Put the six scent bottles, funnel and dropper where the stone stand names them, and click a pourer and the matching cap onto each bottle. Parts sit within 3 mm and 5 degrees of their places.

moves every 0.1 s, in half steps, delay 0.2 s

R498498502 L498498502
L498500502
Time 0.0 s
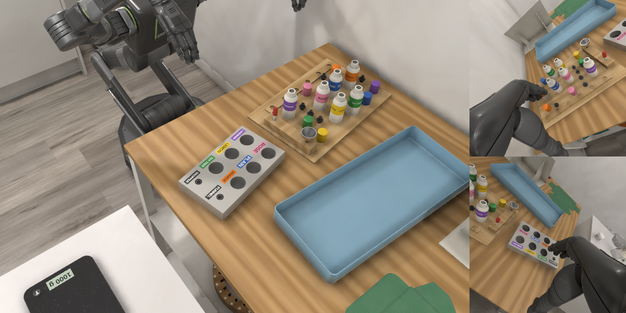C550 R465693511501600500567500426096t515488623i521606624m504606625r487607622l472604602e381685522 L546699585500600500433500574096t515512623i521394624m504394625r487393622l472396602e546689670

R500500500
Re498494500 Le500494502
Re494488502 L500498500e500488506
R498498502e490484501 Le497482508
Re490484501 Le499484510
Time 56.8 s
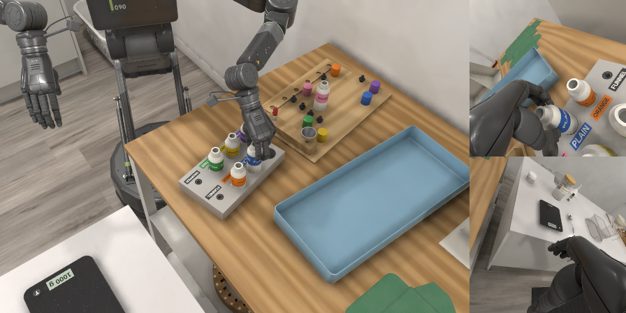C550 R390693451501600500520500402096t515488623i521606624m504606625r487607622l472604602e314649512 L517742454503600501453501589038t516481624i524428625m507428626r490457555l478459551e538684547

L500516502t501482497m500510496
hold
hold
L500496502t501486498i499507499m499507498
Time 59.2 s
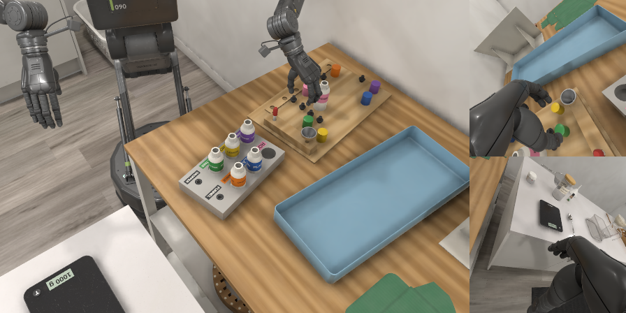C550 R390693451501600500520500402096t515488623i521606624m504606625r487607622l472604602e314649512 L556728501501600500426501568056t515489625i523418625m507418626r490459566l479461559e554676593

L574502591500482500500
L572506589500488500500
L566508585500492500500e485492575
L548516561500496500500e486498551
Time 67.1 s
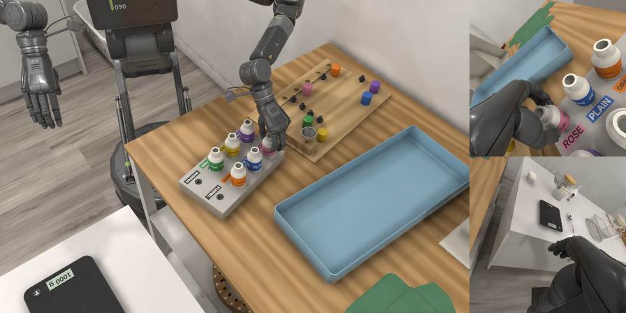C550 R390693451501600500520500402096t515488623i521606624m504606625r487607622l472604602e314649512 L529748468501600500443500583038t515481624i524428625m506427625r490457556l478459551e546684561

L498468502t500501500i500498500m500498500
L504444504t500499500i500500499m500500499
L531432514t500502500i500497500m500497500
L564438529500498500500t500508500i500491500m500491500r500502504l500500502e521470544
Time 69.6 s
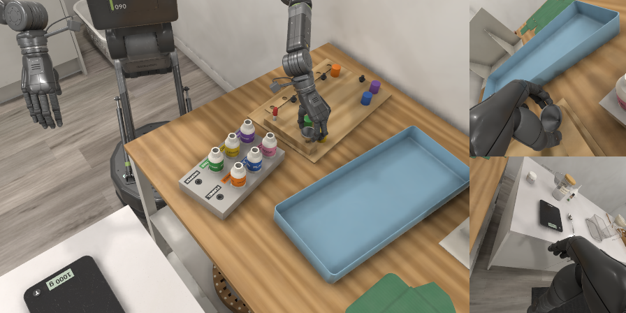C550 R390693451501600500520500402096t515488623i521606624m504606625r487607622l472604602e314649512 L561751481500600500441500581045t515484625i524424625m507424626r490459566l478460559e552682578

Lt501493499i499502500m500501499r500500497l501500498
Lm500503499
L498494502t501492499i499505499m500504499r500500497l501500497
L498470502m500505499r500500497
L496440500r500500497l500500498
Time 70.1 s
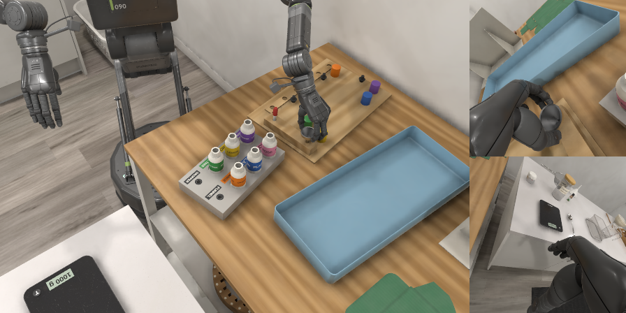C550 R390693451501600500520500402096t515488623i521606624m504606625r487607622l472604602e314649512 L561751481500600500441500581044t515484624i524425626m507425625r490459564l479460558e552682578

L483408489e502470496
L465398478t500492499m500503499r500500497l500500498
L441406458500502498500
L424424443502506498500
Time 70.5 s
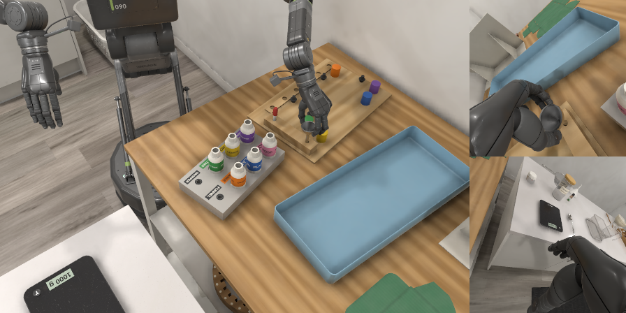C550 R390693451501600500520500402096t515488623i521606624m504606625r487607622l472604602e314649512 L560742481500600500441500580043t515484624i524425625m507426625r490459561l479460555e553680579

L409442431502510500500i500504500r500499498l500499498
L407448429500514500500
L403456429500516500500e467484422
L403460429500518500500e462482419
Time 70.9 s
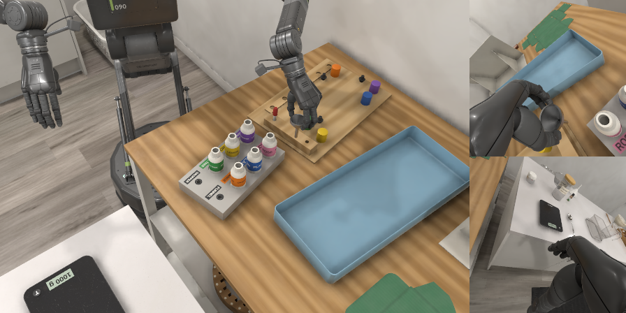C550 R390693451501600500520500402096t515488623i521606624m504606625r487607622l472604602e314649512 L547727471500600500443500582043t515484624i524425625m507426625r490459559l479460553e550676569

L403464427498520500500e457484423
L403470427498520500500e451488422
L401474427498520500500
L401482427500520500500
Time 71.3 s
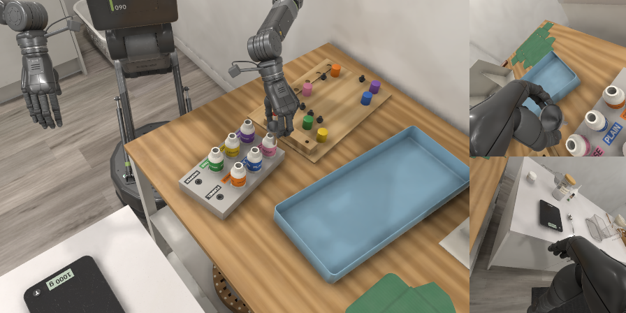C550 R390693451501600500520500402096t515488623i521606624m504606625r487607622l472604602e314649512 L529719456500600500453500589043t515484624i524425626m507426625r490459558l479459552e543673553

L399492427500518500500
L403506427498514500500
L408534433498510500500
L420558440498508500500e424524439
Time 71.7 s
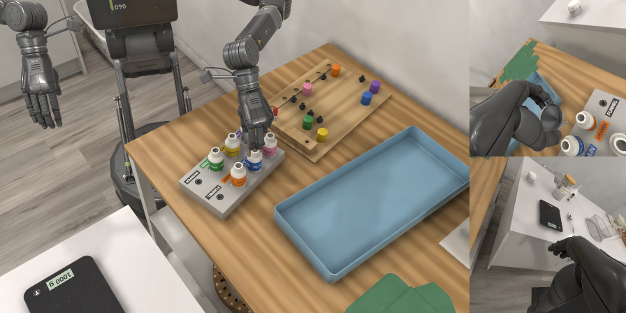C550 R390693451501600500520500402096t515488623i521606624m504606625r487607622l472604602e314648512 L510716442500600500466500594043t515484624i524425626m507426625r490459558l479459552e531672538

L441584456e439536458
L462596471e454544473
L483590489e473546488
L494566498e484534495
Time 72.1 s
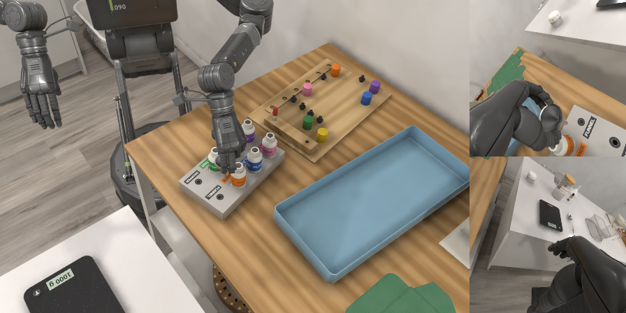C550 R389693451501600500520500402096t515488623i521606624m504606625r487607622l472604602e314649512 L494726429500600500471500596043t515484624i524425626m507426625r490459558l479459552e517676527

L502536502
hold
hold
hold
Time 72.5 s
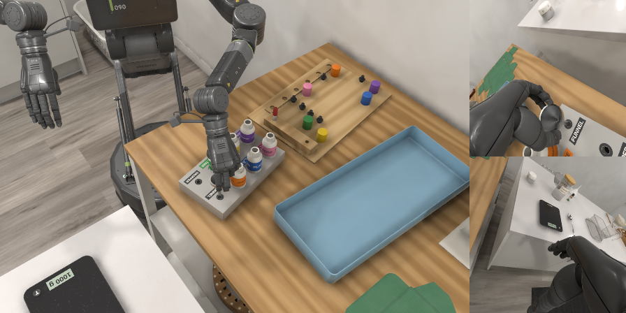C550 R389693451501600500520500402096t515488623i521606624m504606625r487607622l472604602e314649512 L491740427500600500471500596043t515484624i524425626m507426625r490459558l479459552e513683525

hold
hold
L502498504
hold
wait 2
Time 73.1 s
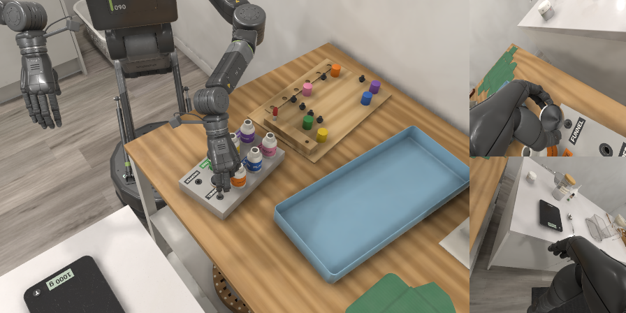C550 R389693451501600500520500402096t515488623i521606624m504606625r487607622l472604602e314649512 L491740428500600500471501596043t515484624i524425626m507426625r490459558l479459552e513683525

L502502500504500502500
L504506498506500504500
L502506498
L502504500
L500504500
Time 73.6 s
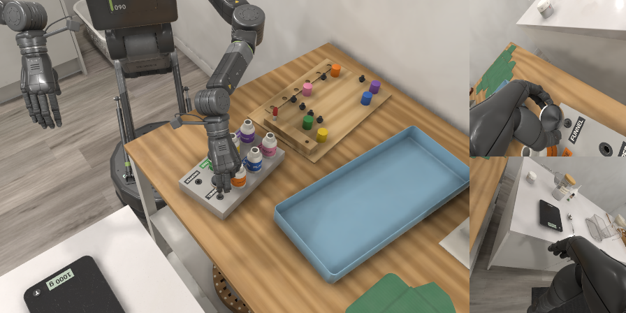C550 R389693451501600500520500402096t515488623i521606624m504606625r487607622l472604602e314649512 L492741427499600502471498596043t515484624i524425626m507426625r490459558l479459552e512684525

L502510502
L502522502t502492499i499505499r499499500
L500532504
L500534502
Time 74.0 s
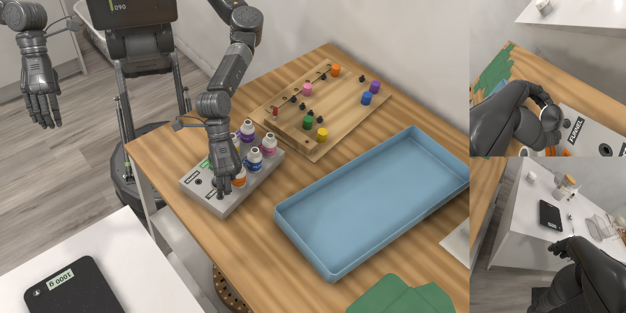C550 R389693451501600500520500402096t515488623i521606624m504606625r487607622l472604602e314649512 L492743427498600502471497596043t515484624i524425626m507426625r490459558l479459552e511684524

L500528502
L502518502
hold
Lt499492499m500503500
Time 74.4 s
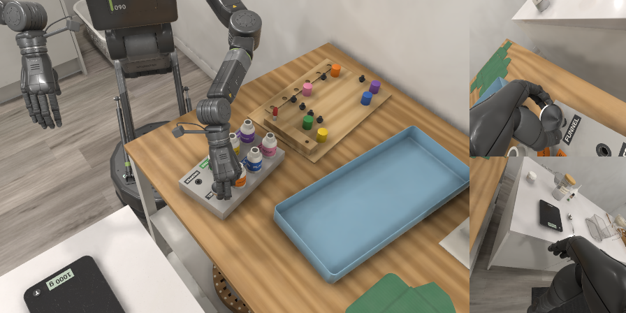C550 R389693451501600500520500402096t515488623i521606624m504606625r487607622l472604602e314649512 L492749427498600502471497596043t516484624i524425625m507426625r490458558l478459552e510688524

hold
hold
hold
L500496502t501494500i500504500
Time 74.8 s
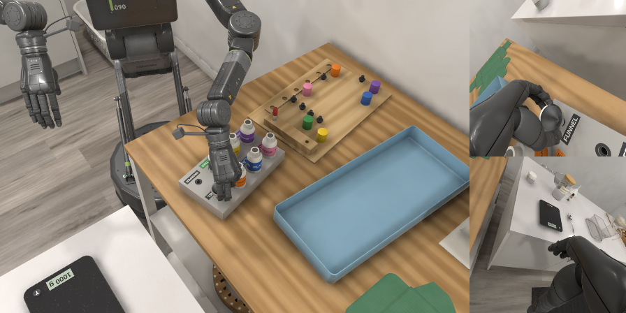C550 R389693451501600500520500402096t515488623i521606624m504606625r487607622l472604602e314649512 L492750427499600502471498596043t515484624i524425625m507426625r490458558l478459552e510688524

L500494502t500498500i500501500m500501500
Lt500501500i500499500m500499500
L502490502t500501500i500498500m500498500
L502468504t500502500i500498500m500498500
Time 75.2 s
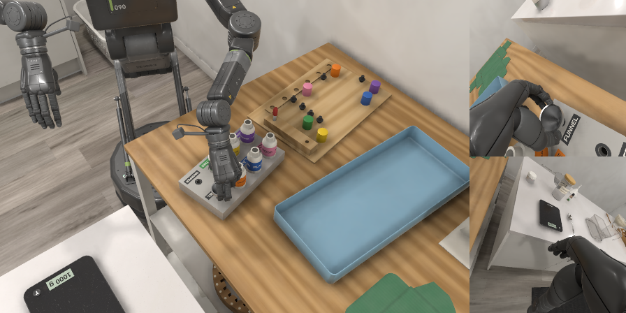C550 R389693451501600500520500402096t515488623i521606624m504606625r487607622l472604602e314649512 L492750427499600502471497596044t515485625i524425626m507426625r490458558l478459552e510688524

L503444508t500499500i500504500m500504500r500502508l500502508
L516424529i500506500m500506500e543460517
L530424554e568456535
L548440582500496500500i500506500m500505500
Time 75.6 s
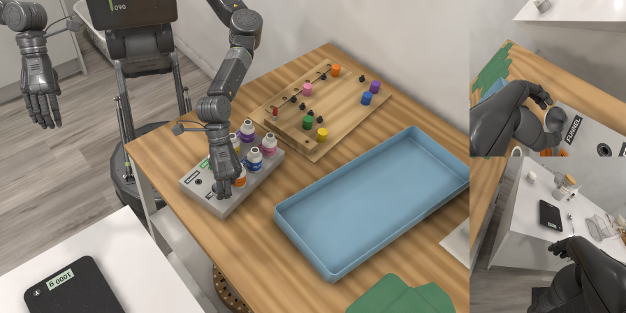C550 R389693451501600500520500402096t515488623i521606624m504606625r487607622l472604602e314649512 L492745427499600502471498596047t515486624i524424626m507424626r490459559l478460554e512686525

L555464598500492500500t500495499i500502499m500502499l501499500
L561484606500488500500t500490499i499503499m500503499r500499498l501499498
L562492611500486500500t500495500i500501500m500501500r500500501l501500500
L560498610502486500500t500496501r500500501
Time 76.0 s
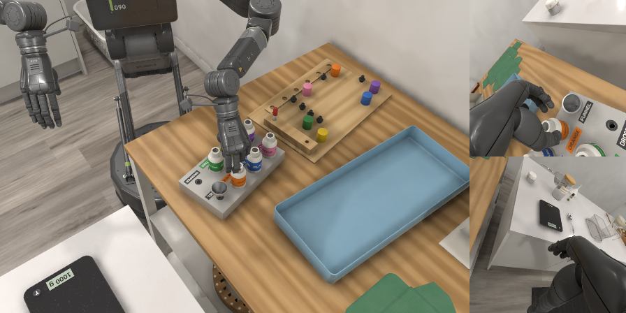C550 R389693451501600500520500402096t515488623i521606624m504606625r487607622l472604602e314649512 L499734440499600501469498595037t515484624i524431625m507431625r490460566l478461560e527679535

L560500610502484500500t500497501e566492593
L561500608500482498500t500498500
L561500608500482498500t500495499i500503499m500503499r500500499l500500499
L559500608500484500500t500498500i500501500m500501500r501500500l500499500
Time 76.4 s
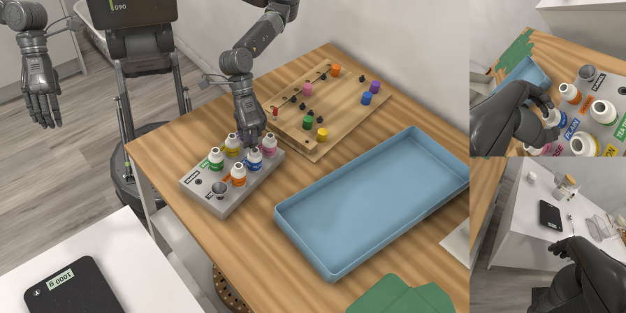C550 R390693451501600500520500402096t515488623i521606624m504606625r487607622l472604602e314649512 L511733461499600501460499592030t515477625i524432625m507432625r490460566l479461560e542679552

L559500608500484500500r501500500l500499500
L559502606500486500500r500500501l500500501
L559506606502488500500i500499500
L557510604502490500500
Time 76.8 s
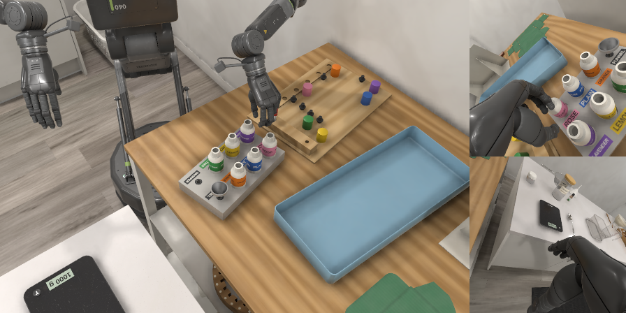C550 R390693451501600500520500402096t515488623i521606624m504606625r487607622l472604602e314649512 L523733481500600500450500586025t515474624i524434625m507433625r491460566l479461560e551678571

L553514598l500500499
L537524571500496500500
L521530542
L507524517
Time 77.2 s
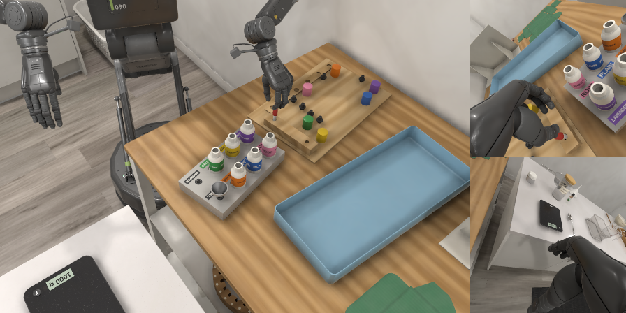C550 R390693451501600500520500402096t515488623i521606624m504606625r487607622l472604602e314649512 L534735501500600500444500583026t515474625i524433625m507433625r490460566l479461560e554677593

hold
hold
hold
hold
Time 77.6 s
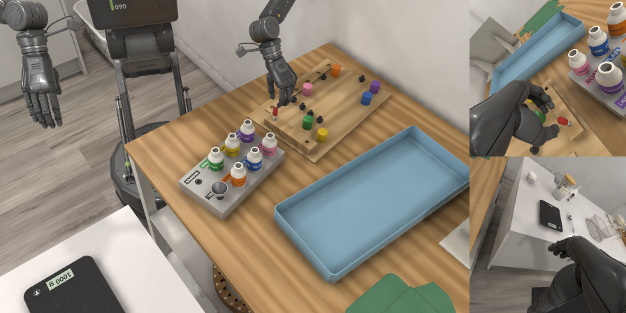C550 R390693451501600500520500402096t515488623i521606624m504606625r487607622l472604602e314649512 L537739506500600500443500582026t515474625i524433625m507433625r490460566l478461559e554677599

hold
hold
L496498500
hold
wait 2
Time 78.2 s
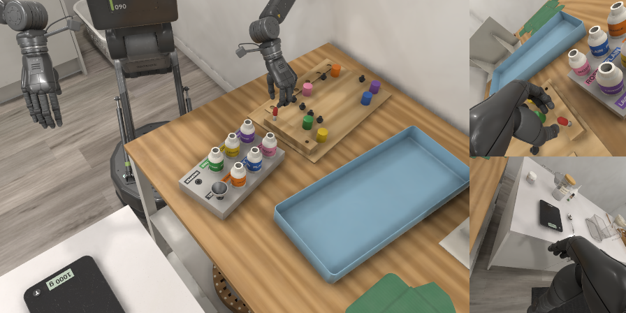C550 R390693451501600500520500402096t515488623i521606624m504606625r487607622l472604602e314649512 L537739506500600500443500582026t515474625i524433625m507433625r490460566l478461559e554677598

L498520500
L498540500500502498500
L498550500
L498542500t500496500i500502500m500503500
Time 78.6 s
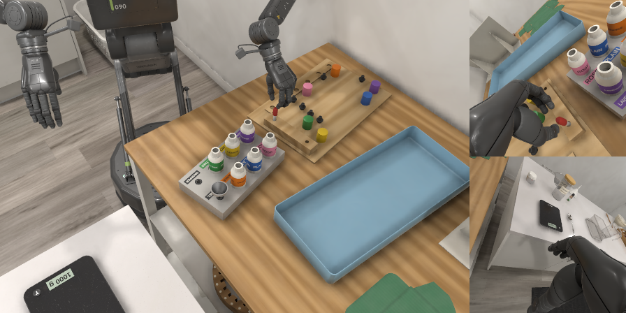C550 R390693451501600500520500402096t515488623i521606624m504606625r487607622l472604602e314649512 L537742506500600500443500582026t515474625i524433625m507433625r490460566l478461559e554677598

L500530502t500494500i500504500m500505500
L500518502t500494500i500504500m500505500
Lt500495500i500505500m500505500
Lt500495500i500505500m500505500
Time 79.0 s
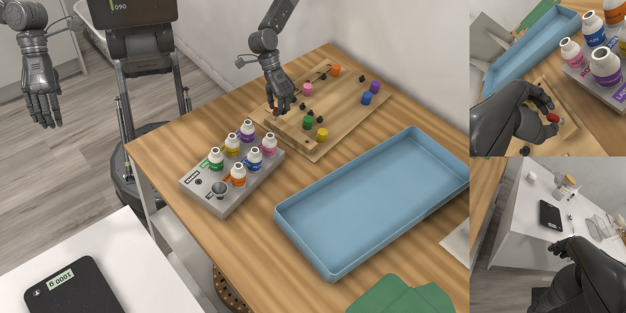C550 R390693451501600500520500402096t515488623i521606624m504606625r487607622l472604602e314649512 L537750506501600500444500583019t515470625i524435625m507437625r490460566l478461559e554679596

Lt500495500i500505500m500505500
Lt500498500i500505500
Lt500496499i499501500m500502499r500500499
L498494502t500492497i499501499m499502498r500500497l501500498
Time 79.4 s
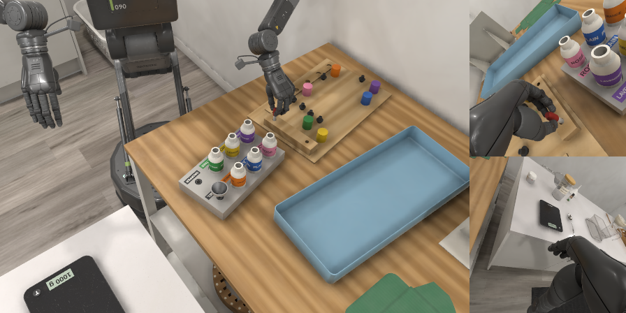C550 R390693451501600500520500402096t515488623i521606624m504606625r487607622l472604602e314649512 L537750506500600500444500583010t515466625i524440626m507441626r490460566l478461559e554679596

L498472500
L498444500t500491498i500504499m500505499r500500497l501500497
L494412494t500494499r500500497
L487394489r500500497l500500498
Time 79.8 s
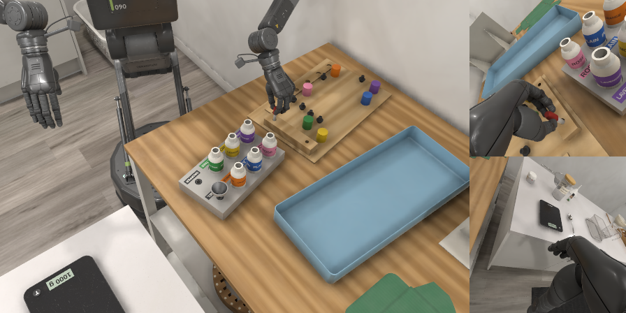C550 R390693451501600500520500402096t515488623i521606624m504606625r487607622l472604602e314649512 L536747506500600500444500583009t515464624i524440625m506441625r490460564l479461558e554679596

L470392470500502500500l500499498e502480470
L453404453i499502499r500499498
L438422436500506500500
L429440427502510502500
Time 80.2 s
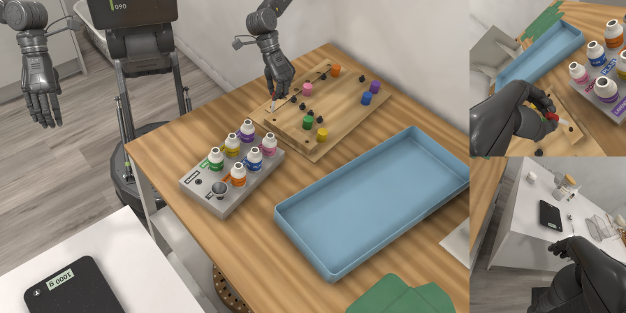C550 R390692451501600500520500402096t515488623i521606624m504606625r487607622l472604602e314649512 L533728503500600500444500583009t515466625i524441625m507442626r490460561l479460555e555676596

L423454420502514502500t501492498m499504498r500499499
L420462416500518502500
L418472416500520500500i499503499l500500499e467488395
L418478416500522500500e463486401
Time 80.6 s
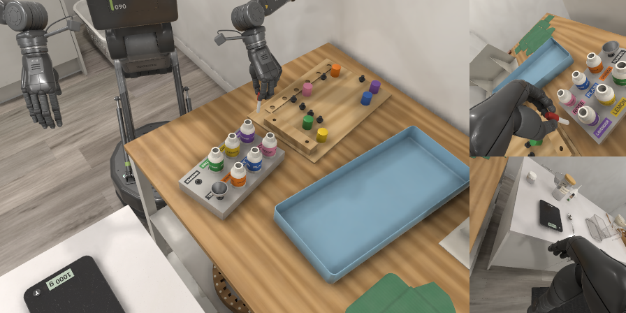C550 R390693451501600500520500402096t515488623i521606624m504606625r487607622l472604602e314649512 L520717488499600501450499587009t515465625i524441625m506442626r490459560l479460554e553673578

L418484416498522500500
L418488416498522502500
L416494414498522502500t500493498i500503499
L418500414500520502500t500492497
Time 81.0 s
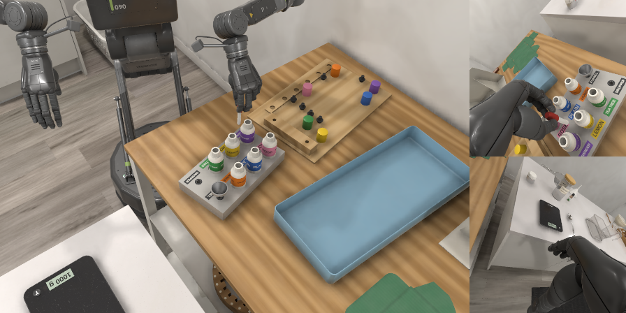C550 R390693451501600500520500402096t515488623i521606624m504606625r487607622l472604602e314649512 L504714471499600501463499593009t516465625i523441625m506442626r490458559l479460554e546671559

L418512416500518502500t500491497i500504499m500505498e437502421
L419526418500516502500r499499499l500499499
L427546425498512500500
L436566435498508500500r500499499
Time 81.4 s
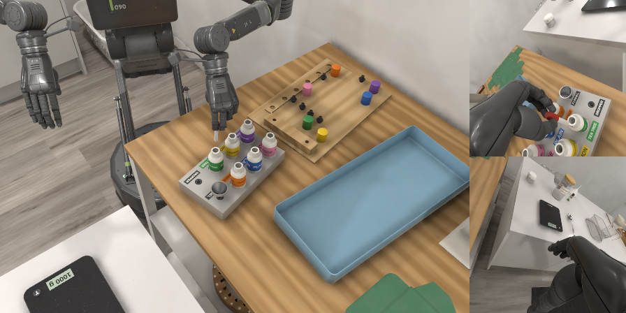C550 R389693451501600500520500402096t515488623i521606624m504606625r487607622l472604602e314649512 L488715454498600502476498597008t516465625i524441625m506442626r490458559l479460553e534672542

L455586453
L470596470
L489586487e479538487
L496564498
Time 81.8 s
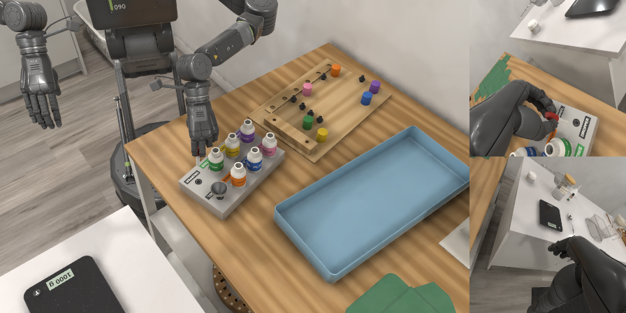C550 R389693451501600500520500402096t515488623i521606624m504606625r487607622l472604602e314648512 L476728442498600502481498598008t516465625i524441625m506442626r490457558l478459553e522677530

L502534502
hold
hold
L502498502
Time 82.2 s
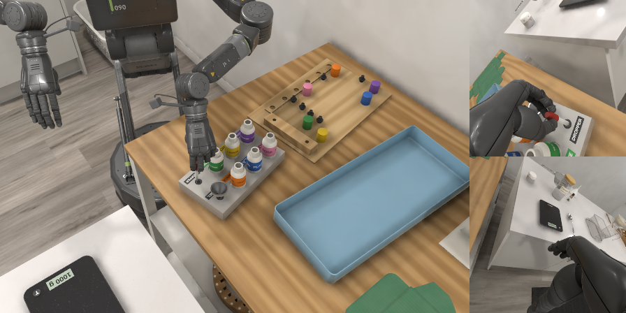C550 R389693451501600500520500402096t515488623i521606624m504606625r487607622l472604602e314649512 L475740441498600501481498598008t516465625i524441625m506442626r490457558l478459553e519683528

hold
hold
hold
L504498504
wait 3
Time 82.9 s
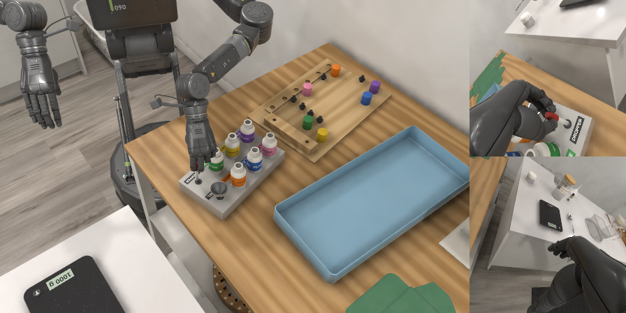C550 R389693451501600500520500402096t515488623i521606624m504606625r487607622l472604602e314649512 L475740441498600501480498598008t516465625i524441625m506442626r490457558l478459553e519683529

L500502504494500496500
L500504506491500491500
L500506506490500493500
L500504502
